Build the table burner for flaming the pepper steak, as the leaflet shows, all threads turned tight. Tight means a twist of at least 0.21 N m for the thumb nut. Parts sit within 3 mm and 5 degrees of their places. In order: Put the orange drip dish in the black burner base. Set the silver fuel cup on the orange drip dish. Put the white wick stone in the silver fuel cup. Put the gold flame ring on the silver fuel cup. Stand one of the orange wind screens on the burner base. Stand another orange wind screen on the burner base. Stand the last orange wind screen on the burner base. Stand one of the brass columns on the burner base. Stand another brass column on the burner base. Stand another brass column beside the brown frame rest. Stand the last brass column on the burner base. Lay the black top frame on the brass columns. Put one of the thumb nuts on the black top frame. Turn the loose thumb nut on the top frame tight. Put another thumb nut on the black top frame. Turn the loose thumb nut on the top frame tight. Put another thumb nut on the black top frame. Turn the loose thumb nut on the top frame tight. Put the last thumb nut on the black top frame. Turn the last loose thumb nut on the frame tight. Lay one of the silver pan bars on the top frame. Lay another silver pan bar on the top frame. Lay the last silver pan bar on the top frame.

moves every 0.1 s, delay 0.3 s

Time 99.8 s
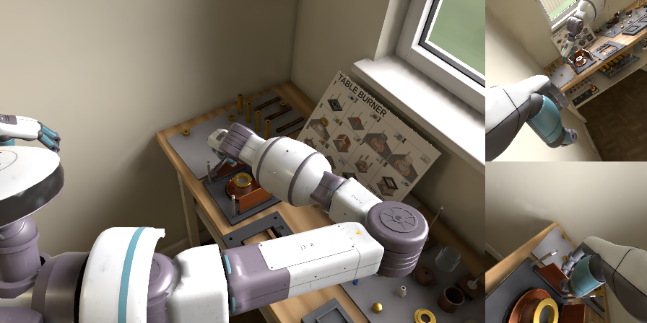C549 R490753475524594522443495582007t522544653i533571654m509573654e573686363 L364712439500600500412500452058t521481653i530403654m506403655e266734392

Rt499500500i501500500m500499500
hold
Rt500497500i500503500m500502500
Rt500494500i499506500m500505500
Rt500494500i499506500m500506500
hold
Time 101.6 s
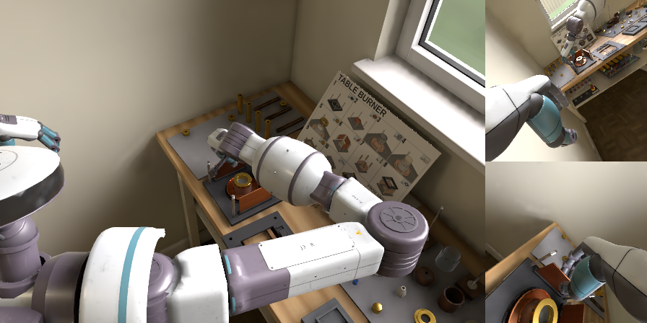C549 R490750475524594522443495582016t521540653i533576655m509577654e573685362 L364712439500600500412500452058t521481653i530403654m506403655e266734392

R515483520499516505500t500491500i500509500m500508500
R517495523499518505500
R519498523499519505500
R518499522499519505500e496499513
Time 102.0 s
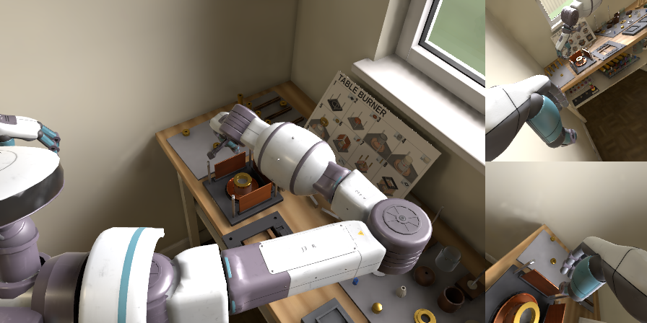C549 R493737479523596519454494588023t521536653i533579655m509580654e573683364 L364712438500600500412500452058t521481653i530403654m506403655e266734392

R518499522500519504500
R517499522500518504500
R517500522500518504500
R518500522500519505500
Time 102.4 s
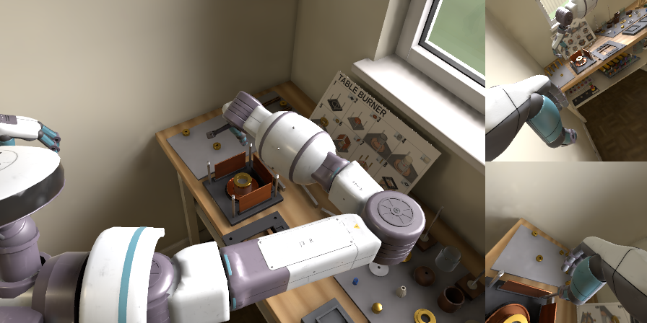C549 R500736488519597512479492597034t521531653i533585655m509585654e571683370 L364712439500600500412500452058t521481653i530403654m506403655e266734392

R518500522500519505500
R518499522499518505500
R518499522499518505500
R518499522500519504500e492499518
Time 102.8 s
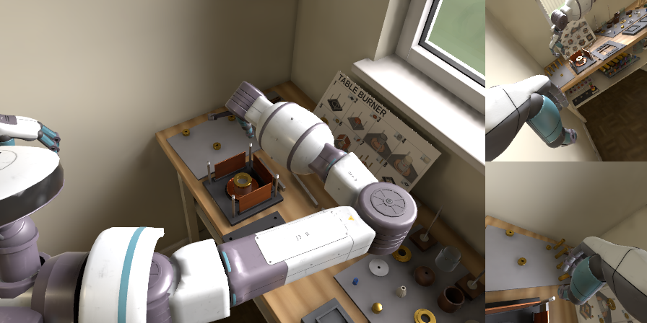C549 R507736496515599507505492600034t521531653i533586655m509585654e568684376 L364712439500600500412500452058t521481653i530403654m506403655e266734392

R518499522500519504500
R518499522500518504500
R518500522499518505500
R518506521499518505500
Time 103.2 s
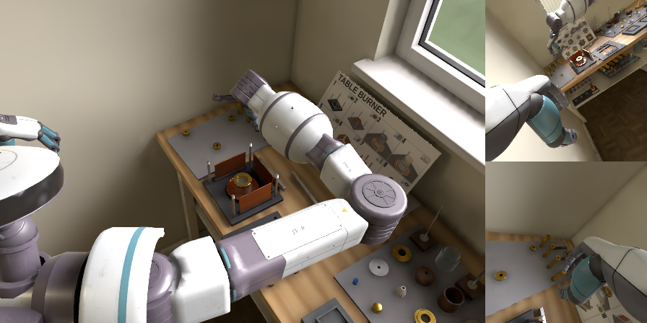C549 R514736505509600503531495595034t521531653i533586655m509585654e565685383 L364712439500600500412500452058t521481653i530403654m506403655e266735392

R516512520500517504500
R511519514500512502500
R506521507500506501500
R502515502500502500500
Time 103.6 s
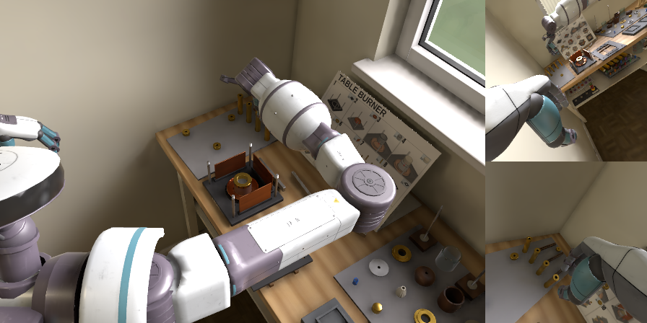C549 R521737513502600500554499584034t521531653i533586655m509585654e561686390 L364712439500600500412500452058t521481653i530403654m506403655e266734392

hold
hold
hold
hold
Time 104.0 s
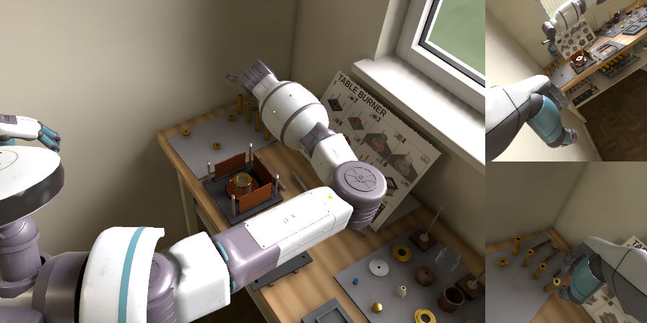C549 R524743516500600499561501579034t521531653i533586655m509585654e560689392 L364712439500600500412500452058t521481653i530403654m506403655e266734392

hold
R496509502
R493518503e496504505
R493525503e496505505
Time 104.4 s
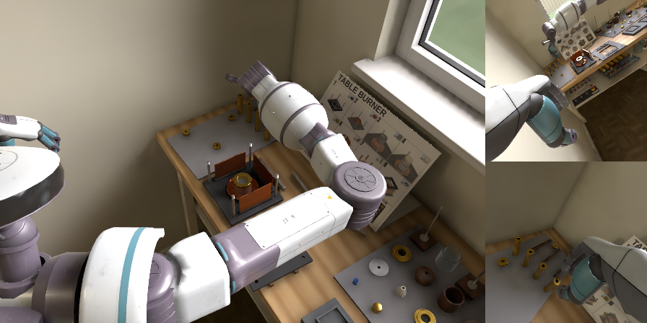C549 R523743516500600500561500579034t521531653i533586655m509585654e560689392 L364712439500600500412500452058t521481653i530403654m506403655e266735392

R497522502
R500515500
hold
hold
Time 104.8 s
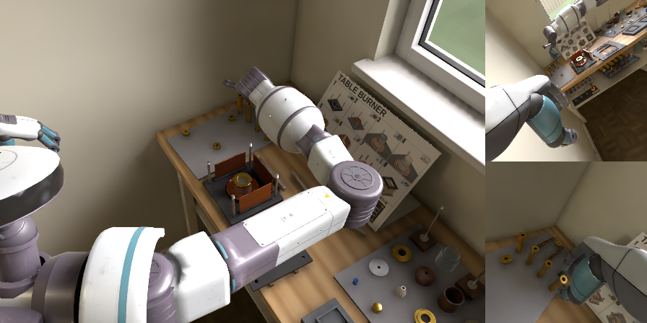C549 R521751517500600499561500579034t521531653i533586655m509585654e558691394 L364712439500600500412500452058t521481653i530403654m506403655e266734392

Rt500502500i500498500m500499500
Rt500506500i500495500m500495500
Rt500509500i500492500m500492500
Rt500511500i500490500m500489500
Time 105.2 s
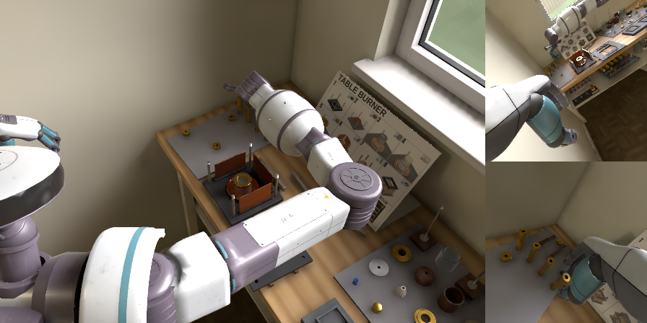C549 R522753517500600500561500579034t521531653i533585655m509585654e558691394 L364712438500600500412500452058t521481653i530403654m506403655e266734392

Rt501502500i500498500m500499500
Rt501511497i499494498m500495498
Rt500501500i500497500m500498500
Rt500499500i501499500m500496500
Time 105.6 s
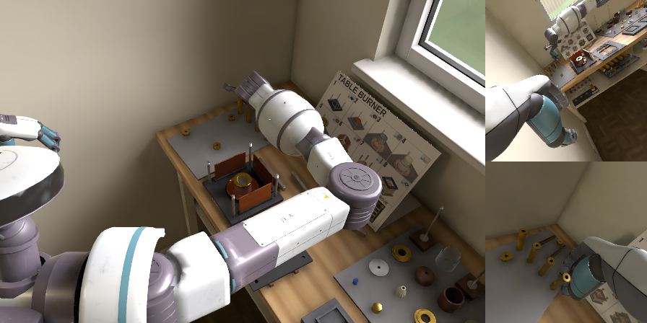C549 R522753517500600500561500579015t521541653i533576655m509576654e558691394 L364712439500600500412500452058t521481653i530403654m506403655e266734392

Rt501507498i500497499m500497499
R500501500t502519493i499492497m499493496
Rt502517494i499493497m499495496
Rt501516495i499492497m499493497
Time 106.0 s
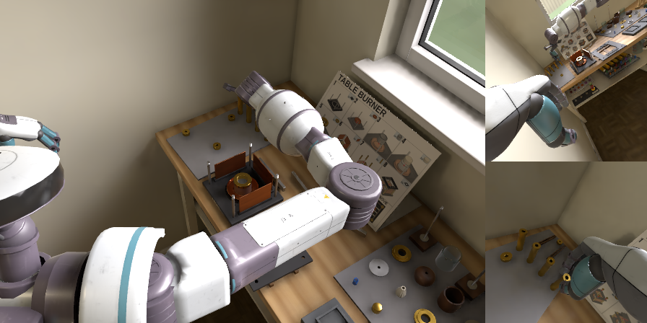C549 R521752517500600500561500579012t522541653i534575654m509574654e558691394 L364712439500600500412500452058t521481653i530403654m506403655e266734392

Ri498491497
Rt501516495i498490497
Rm500493497
hold
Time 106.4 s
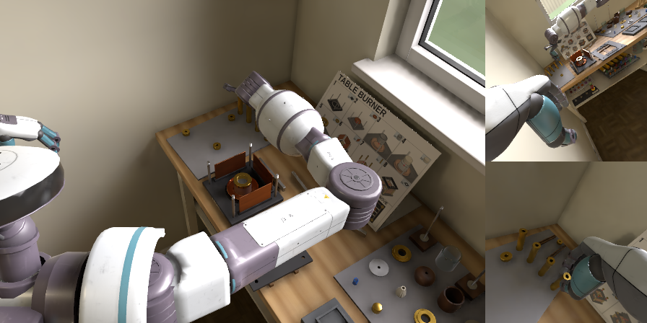C549 R521753517500600500561500579008t522545652i534574654m508573653e558691394 L364712439500600500412500452058t521481653i530403654m506403655e266734392

hold
R500489500t501514496i498492498m500494498
R500476499
R500461492500502500500
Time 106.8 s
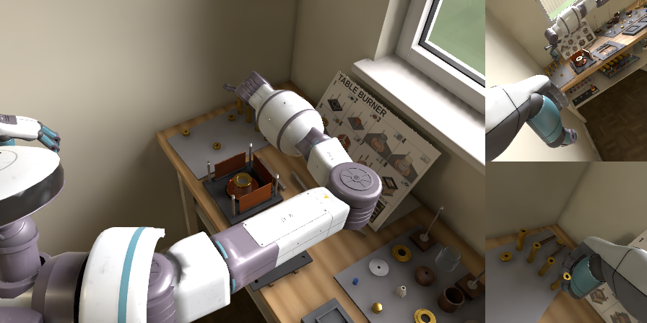C549 R521753517500600500561500579008t522545652i534574654m508573653e558691394 L364712439500600500412500452058t521481653i530403654m506403655e266734392

R500457482500503500500t501512496
R501460468500505500500t501513496e513484481
R503469456500507500500t501514495i499491497e516484474
R503474449500509500500t501515495m500493497
